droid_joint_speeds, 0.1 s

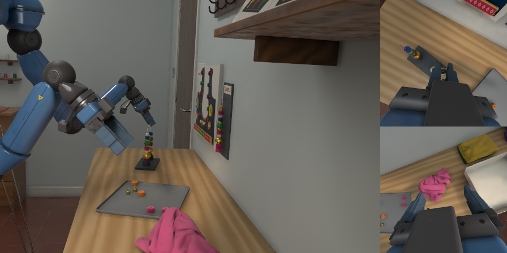R joints 3 10 138 2 -103 -1, 536 -230 316, 70 0 -71, 0 -100 0, 94. L joints 49 24 102 11 -94 -17, 491 626 234, 50 27 -82, 48 -88 0, 16. Torso joints 711. Camera 720 -1113 515, -2 99 -16, 100 3 5

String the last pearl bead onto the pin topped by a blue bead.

[0.01, 0.00, 0.00, 0.01, 0.00, 0.00, 0.00, 0.38, 0.41, -0.73, 0.38, 0.20, -0.72, 1.00, 0.000]
